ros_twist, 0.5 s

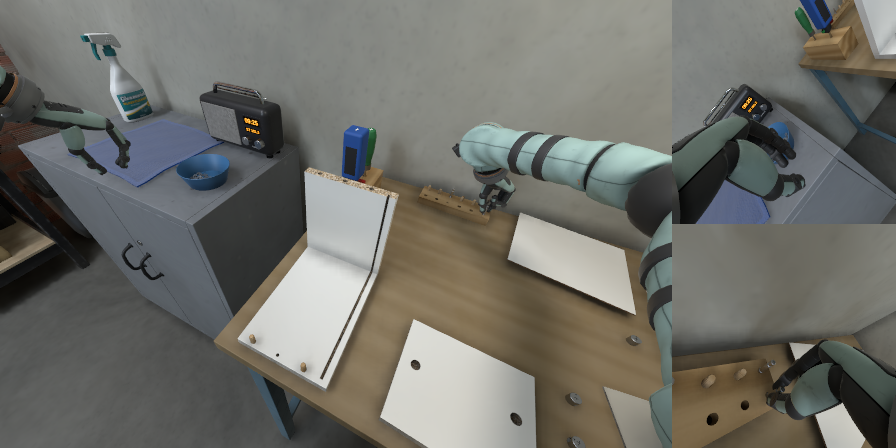R 578 -529 41, 1 1 -100, -17 -99 -1, 0, tips 13 31 104, 14 47 105, 5 37 59. L 668 255 187, 0 0 -100, -66 75 0, 18, tips 13 -24 105, 20 -55 105, 6 -55 105. Base. Head -14 32. Camera 179 -22 441, 71 -20 -68, -24 -97 4

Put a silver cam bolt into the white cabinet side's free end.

right_twist: {linear: {x: 0.001, y: 0.000, z: 0.009}, angular: {x: 0.00, y: 0.00, z: 0.00}}
right_gripper: {position: 0.000}
right_thumb: {thumb_x: 0.000, thumb_y: 0.000, thumb_z: 0.000}
right_index: {index_x: 0.000, index_y: 0.000, index_z: 0.000}
right_middle: {middle_x: 0.000, middle_y: 0.000, middle_z: -0.002}
left_twist: {linear: {x: 0.000, y: 0.000, z: 0.000}, angular: {x: 0.00, y: 0.00, z: 0.00}}
left_gripper: {position: 0.018}
left_thumb: {thumb_x: 0.000, thumb_y: 0.000, thumb_z: 0.000}
left_index: {index_x: 0.000, index_y: 0.000, index_z: 0.000}
left_middle: {middle_x: 0.000, middle_y: 0.000, middle_z: 0.000}
cmd_vel: {linear: {x: 0.000, y: 0.000}, angular: {z: 0.000}}
head: {pan: 0.00, tilt: 0.00}
